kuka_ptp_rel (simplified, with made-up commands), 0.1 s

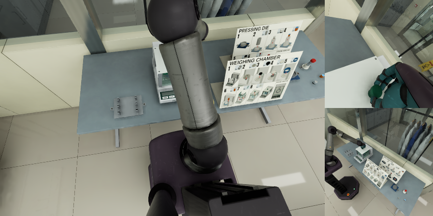R joints -20 41 -41 101 86 46 -100, 597 -7 242, 2 2 -100, 88 48 3, 21, tips 15 29 124, 21 66 126, 4 64 125, -13 59 121, -28 61 109. Torso joints 783. Base. Camera 3 144 846, 42 -7 -91, -16 -99 0

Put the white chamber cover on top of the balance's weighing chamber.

PTP_REL {A1 0.11, A2 0.13, A3 0.16, A4 0.04, A5 0.22, A6 -0.08, A7 -0.25}
GRIP(6.6)
